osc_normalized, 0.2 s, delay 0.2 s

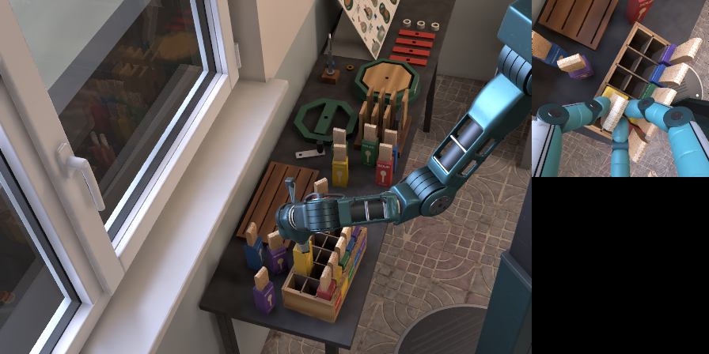R 220 457 229, 30 -24 -92, -74 -67 -7, 14, tips 0 -20 153, 11 7 151, -11 6 151. Base. Camera -703 859 1527, 64 -23 -73, -42 -90 -9

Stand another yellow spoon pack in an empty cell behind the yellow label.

[0.000, 0.001, -0.056, 0.000, 0.000, 0.000, 1.00, 0.000, 0.000, 0.000, 0.000, 0.000, 0.000, 0.000, 0.000, 0.000, 0.000, 0.000, 0.000]
